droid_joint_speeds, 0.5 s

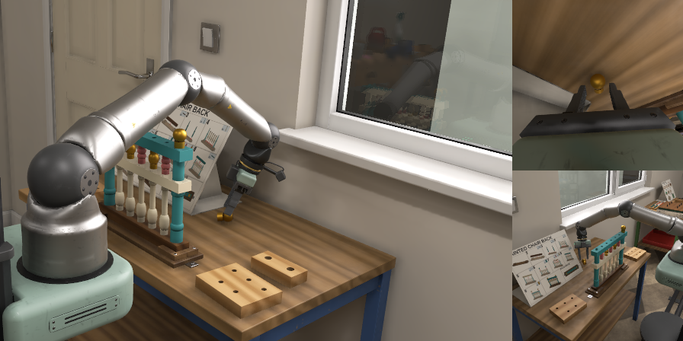R joints -23 67 -19 60 38 73 37, 636 215 42, -28 26 -92, -66 -75 0, 43. Torso joints 492. Base. Camera -441 -921 657, 68 66 -31, 71 -70 7

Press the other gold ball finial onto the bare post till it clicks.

[0.01, 0.08, 0.02, -0.03, 0.01, -0.05, -0.01, 0.97, 0.000, 0.000, 0.000, 0.000]
